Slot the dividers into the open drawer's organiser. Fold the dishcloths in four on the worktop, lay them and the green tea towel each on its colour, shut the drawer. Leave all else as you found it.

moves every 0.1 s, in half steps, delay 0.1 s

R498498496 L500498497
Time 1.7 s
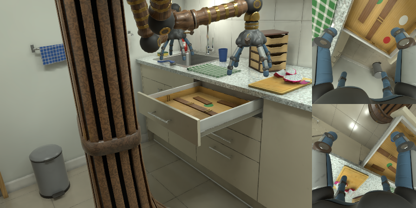C520 R607573566500600500468500595195t500390679i609500679m500609679r391500679e507510539 L532577700500600500532500405195t500610679i610500679m500390679r390500679e492540609

R500498493 L502498494 B500501501
R503498485 L506498485 B500504502
R505498476500502500500 L511498478500502500500 B501508503
R506498472 L514498478 B501510504
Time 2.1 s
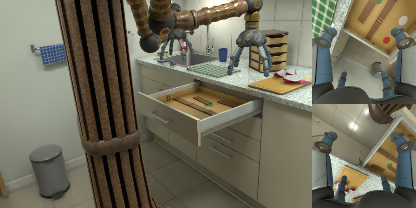C520 R608573566500600500468500595195t500390679i609500679m500609679r391500679e507511540 L533577700500600500532500405195t500610679i610500679m500390679r390500679e491540610

R505500476 L511498481 B501509504
R503500482 L509498484 B500507503
R502498487
hold
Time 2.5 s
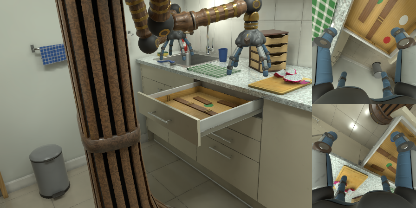C520 R607573567500600500467500595195t500390679i609500679m500609679r391500679e506512542 L532577701500600500533500405195t500610679i610500679m500390679r390500679e490541611

hold
hold
hold
hold
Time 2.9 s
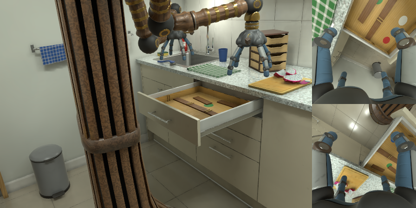C520 R607573566500600500468500595195t500390679i609500679m500609679r391500679e506512542 L532577700500600500532500405195t500610679i610500679m500390679r390500679e490541611

hold
hold
hold
hold
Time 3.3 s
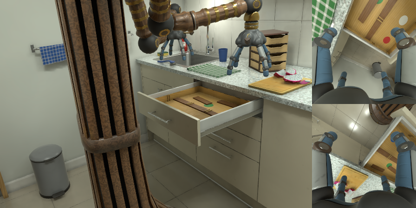C520 R607573567500600500468500595195t500390679i609500679m500609679r391500679e506512542 L532577700500600500533500405195t500610679i610500679m500390679r390500679e490541611

B500501501
B501506503
B501514505
B501522508
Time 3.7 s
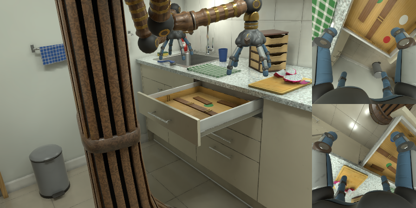C520 R606573569500600500467500594195t500390679i609500679m500609679r391500679e505512545 L530576703500600500533500406195t500610679i610500679m500390679r390500679e488541614

B502529512
B503535515
B503540517
B503544519
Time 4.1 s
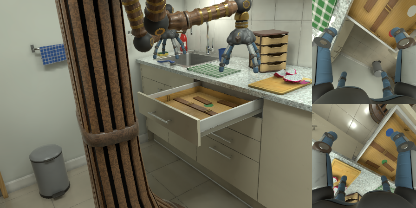C520 R599573590500600500463500593195t500390679i609500679m500609679r391500679e499512561 L517577720500600500537500407195t500610679i610500679m500390679r390500679e480541629

B503548520
B503550521
B503550521
B503550521
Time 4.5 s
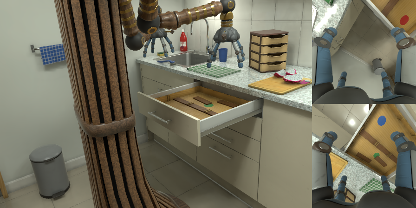C520 R588573619500600500457500590195t500390679i609500679m500609679r391500679e490512583 L498577743500600500543500410195t500610679i610500679m500390679r390500679e466541650

B503549520
B503546520
B503542518
B503538516
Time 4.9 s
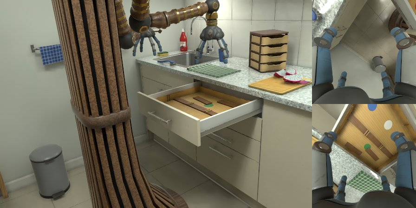C520 R575573645500600499452500587195t500390679i609500679m500609679r391500679e480512603 L478577764500600500548500413195t500610679i610500679m500390679r390500679e452541668

B502532513
B502525511
B501518508
B501511505
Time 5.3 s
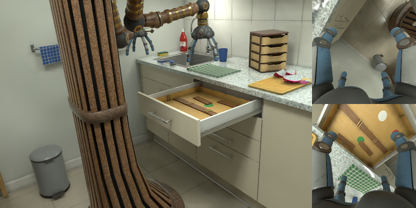C520 R568573659500600499449501586195t500390679i609500679m500609679r391500679e474512613 L467577775500600500551500414195t500610679i610500679m500390679r390500679e444541677

hold
hold
R501500496t500501500i499500500m500499500r501500500 B500500500
R499502494500502500500t500507500i494500500m500494500r506500500
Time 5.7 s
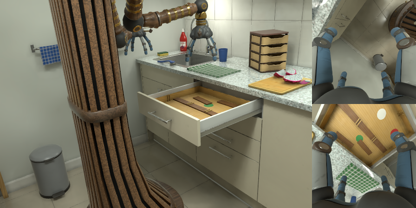C520 R567573661500600500448500586195t500390679i609500679m500609679r391500679e473512616 L465577776500600500552500414195t500610679i610500679m500390679r390500679e442541680

R496508495500504500500t500512500i488500500m500488500r512500500
R496512492500506500500t500511500i489500500m500489500r511500500
R498516486500508500500t500508500i489500500m500489500r511500500
R501520481500508500500t500505500i489500500m500489500r511500500
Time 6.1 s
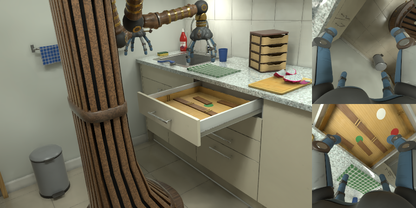C520 R566576660500600499451500587174t500403679i597500679m500597679r403500679e473513615 L465577776500600500552500414195t500610679i610500679m500390679r390500679e442541680

R502524477500510500500t500505500i489500500m500489500r511500500
R501526476500512500500t500506500i489500500m500489500r511500500
R501530476501514498500t500507500i489500500m500489500r511500500
R501530476501514498500t500508500i489500500m500489500r511500500e495504494
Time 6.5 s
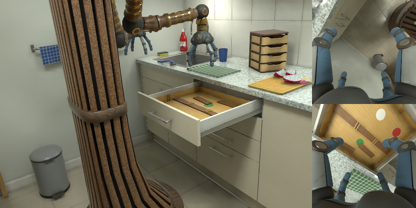C520 R567582655500600499459501591153t500411679i583500679m500583679r417500679e472515613 L465577776500600500552500414195t500610679i610500679m500390679r390500679e442541680

R500530473500514500500t500508500i489500500m500489500r511500500
R499530474500514500500t500509500i489500500m500489500r511500500
R499532474500514500500t500509500i488500500m500488500r512500500
R502532474500514500500t500509500i488500500m500488500r512500500
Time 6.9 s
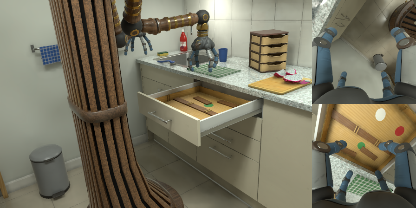C520 R567589650500600499469501595128t500422679i569500679m500569679r431500679e471517610 L465577776500600500552500414195t500610679i610500679m500390679r390500679e442541680

R502530474500514500500t500509500i488500500m500488500r512500500
R502530474500514500500t500511500i494500500m500494500r506500500
R501530476500514500500t500512500i495500500m500495500r505500500e500502497
R499530474500514500500t500512500e500502497
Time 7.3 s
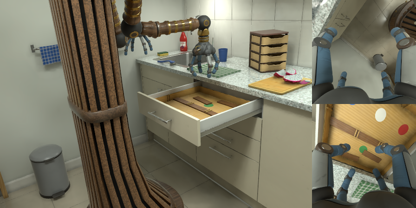C520 R567597645500600499481501598101t500437679i557500679m500557679r443500679e470519608 L465577776500600500552500414195t500610679i610500679m500390679r390500679e442541680

R501530476501514498500t500503499i491500498m500491498r509500498e501504496
R502530474501514498500t500511497i480500495m500480495r520500495
R502530474500512500500t500503499i497500499m500497499r503500499
R501530476500512500500t500501501i507500502m500507502r493500502
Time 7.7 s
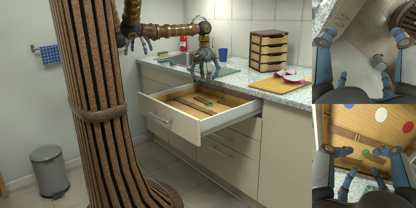C520 R568604640500600500491500600076t500448677i543500676m500544676r457500676e470520606 L465577776500600500552500414195t500610679i610500679m500390679r390500679e442541680

R501532476500514500500
R501532476502514501500i506500501m500506501r494500501
R500532473502514501500
R502530474500514500500
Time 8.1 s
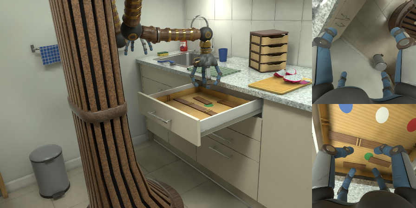C520 R568611635500600500502500600090t500445679i554500679m500554679r446500679e470522604 L465577776500600500552500414195t500610679i610500679m500390679r390500679e442541680

R501530476500514500500e502500501
R501530476501514498500
R501530476501514498500
R501528476500512500500
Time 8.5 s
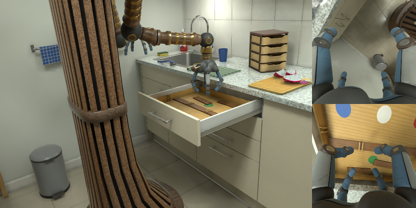C520 R568617631500600500512500599090t500445679i554500679m500554679r446500679e470522604 L465577776500600500552500414195t500610679i610500679m500390679r390500679e442541680

R499526477500512500500
R500522480500510500500
R500516483500508500500
R499512487500506500500
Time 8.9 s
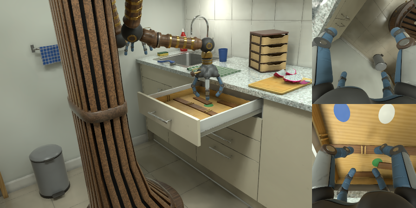C520 R568623626500600500520500598090t500445679i554500679m500554679r446500679e471524603 L465577776500600500552500414195t500610679i610500679m500390679r390500679e442541680

R499508492500504500500
R499504494
R501502496
hold
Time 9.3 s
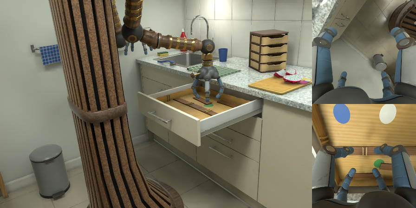C520 R568625625500600500522500597090t500445679i554500679m500554679r446500679e471524602 L465577776500600500552500414195t500610679i610500679m500390679r390500679e442541680

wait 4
R498498496
hold
hold
R500498497
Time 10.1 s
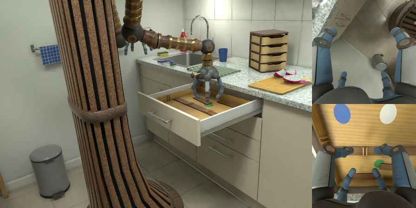C520 R568625625500600500522500597090t500445679i554500679m500554679r446500679e471524602 L465577776500600500552500414195t500610679i610500679m500390679r390500679e442541680

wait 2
R502504491
R505510486500502500500
R511520478
R513528472
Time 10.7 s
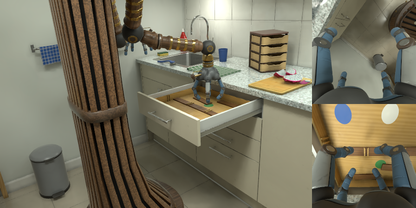C520 R570627623500600500523500597090t500445679i554500679m500554679r446500679e473525601 L465577776500600500552500414195t500610679i610500679m500390679r390500679e442541680

R513532472
R512532474e518510493
R509534477
R506536482
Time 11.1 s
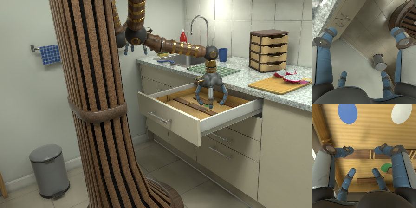C520 R572634618500600500523500597090t500445679i554500679m500554679r446500679e476527599 L465577776500600500552500414195t500610679i610500679m500390679r390500679e442541680

R506536485
R505536486
R503530490
R503520492
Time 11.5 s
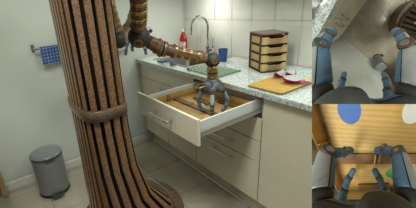C520 R573642615500600500523500597090t500445679i554500679m500554679r446500679e479530597 L465577776500600500552500414195t500610679i610500679m500390679r390500679e442541680

R500508497
hold
hold
hold
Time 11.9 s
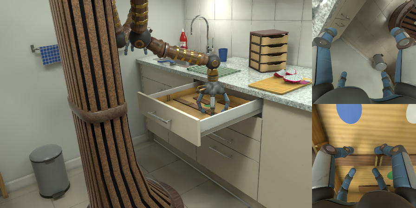C520 R574644615500600500523500597090t500445679i554500679m500554679r446500679e480531596 L465577776500600500552500414195t500610679i610500679m500390679r390500679e442541680

R500500497
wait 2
R500500497
hold
R500502497
R500502497
R500504497
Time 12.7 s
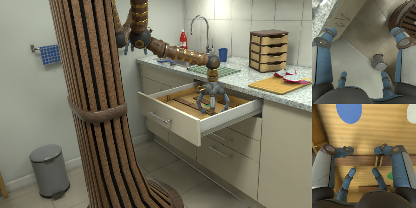C520 R574645615500600500523500597090t500445679i554500679m500554679r446500679e481531595 L465577776500600500552500414195t500610679i610500679m500390679r390500679e442541680

R500504497
R500504497
R498504499
R498504499
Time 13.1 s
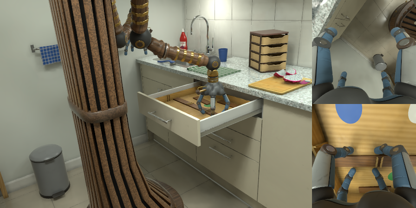C520 R574646615500600500523500597090t500445679i554500679m500554679r446500679e481531595 L465577776500600500552500414195t500610679i610500679m500390679r390500679e442541680

R500502497
R500502497
R500504497
R500504497
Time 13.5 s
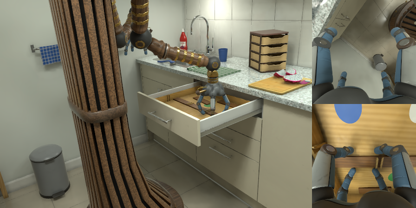C520 R574647615500600500523500597090t500445679i554500679m500555679r446500679e482531595 L465577776500600500552500414195t500610679i610500679m500390679r390500679e442541680

R500504497
R500506497
R500498497
hold
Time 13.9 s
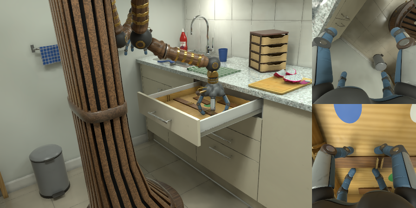C520 R574647615500600500523500597090t500445679i555500679m500554679r446500679e482532595 L465577776500600500552500414195t500610679i610500679m500390679r390500679e442541680

hold
hold
hold
hold
hold
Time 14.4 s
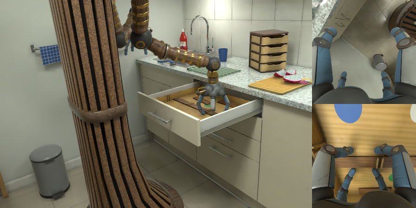C520 R574647615500600500523500597090t500445679i555500679m500554679r446500679e482532595 L465577776500600500552500414195t500610679i610500679m500390679r390500679e442541680

R500502497
hold
R500504497
Rt500504500i496500500m500496500r503500500
R500502497t500505500i495500500m500495500r504500500
Rt500506500
Rt500505500i495500500m500495500r504500500
